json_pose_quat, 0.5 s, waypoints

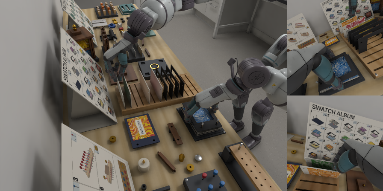R 1032 -101 108, 10 28 -95, 93 -37 -2, 0, tips 21 49 153, 25 66 155, 9 54 89. L 791 194 43, -3 -16 -99, -99 16 1, 99, tips 21 4 154, 31 -115 155, 5 -114 155. Base. Camera 1245 590 650, -33 -66 -67, -89 45 -1
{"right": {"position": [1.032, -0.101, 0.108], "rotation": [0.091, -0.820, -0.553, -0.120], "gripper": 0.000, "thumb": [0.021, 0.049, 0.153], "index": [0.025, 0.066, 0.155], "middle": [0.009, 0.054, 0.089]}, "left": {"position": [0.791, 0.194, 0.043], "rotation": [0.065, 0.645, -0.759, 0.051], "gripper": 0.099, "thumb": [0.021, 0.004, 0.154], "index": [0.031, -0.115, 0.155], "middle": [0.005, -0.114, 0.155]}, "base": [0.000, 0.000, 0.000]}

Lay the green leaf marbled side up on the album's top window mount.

{"right": {"position": [1.032, -0.101, 0.109], "gripper": 0.001, "thumb": [0.023, 0.066, 0.146], "index": [0.028, 0.049, 0.148], "middle": [0.009, 0.054, 0.083]}, "left": {"rotation": [0.062, 0.646, -0.760, 0.048], "gripper": 0.101, "thumb": [0.021, 0.005, 0.154], "index": [0.031, -0.117, 0.155], "middle": [0.005, -0.115, 0.155]}}
